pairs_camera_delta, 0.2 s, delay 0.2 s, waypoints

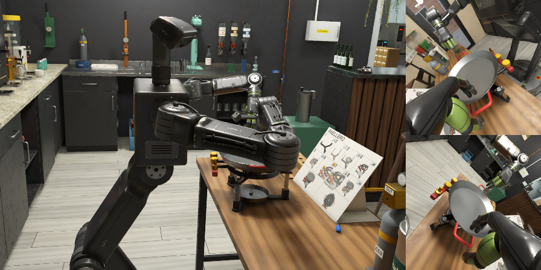R 213 68 1458, 11 96 28, -1 -28 96, 51, tips 15 14 125, 24 80 126, 6 81 126, -10 40 66, -21 40 59. L 209 -33 1821, -9 96 27, 0 -27 96, 53, tips 15 -14 124, 24 -81 126, 6 -82 125, -10 -40 66, -22 -39 59. Base. Camera 734, 5 -96 -28

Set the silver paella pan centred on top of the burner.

R: position x=-15 y=-47 z=-28 rotation rx=-0.1 ry=+0.0 rz=+0.1 grip=+9 thumb thumb_x=+0 thumb_y=-6 thumb_z=+0 index index_x=+0 index_y=+4 index_z=+0 middle middle_x=+0 middle_y=+3 middle_z=+0 ring ring_x=+0 ring_y=+0 ring_z=-1 little little_x=-1 little_y=+0 little_z=-1 | L: position x=-17 y=-48 z=-25 rotation rx=+0.0 ry=-0.1 rz=+0.2 grip=+6 thumb thumb_x=+0 thumb_y=+4 thumb_z=+0 index index_x=+0 index_y=-3 index_z=+0 middle middle_x=+0 middle_y=-3 middle_z=+0 ring ring_x=+0 ring_y=+0 ring_z=+0 little little_x=+0 little_y=+0 little_z=+0 | base forward=+0 left=+0 turn_left=+0.0
